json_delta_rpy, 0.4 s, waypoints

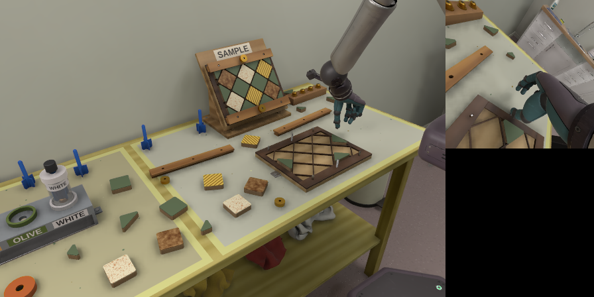R 468 28 60, 0 -1 -100, 11 -99 1, 42, tips 14 19 124, 24 76 126, 6 75 125, -10 40 62, -22 39 56. Base. Camera -203 880 610, 74 -41 -53, -51 -86 -4

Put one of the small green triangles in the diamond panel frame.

{"arm": {"position": {"x": 90.1, "y": -161.2, "z": -8.9}, "rotation": {"roll": 0.3, "pitch": 0.0, "yaw": 10.0}, "thumb": {"thumb_x": 1.0, "thumb_y": -0.2, "thumb_z": 0.2}, "index": {"index_x": 0.0, "index_y": -0.5, "index_z": 0.0}, "middle": {"middle_x": 0.0, "middle_y": 0.1, "middle_z": 0.0}, "ring": {"ring_x": 0.0, "ring_y": 0.4, "ring_z": 4.3}, "little": {"little_x": 0.2, "little_y": -0.2, "little_z": 3.4}}}
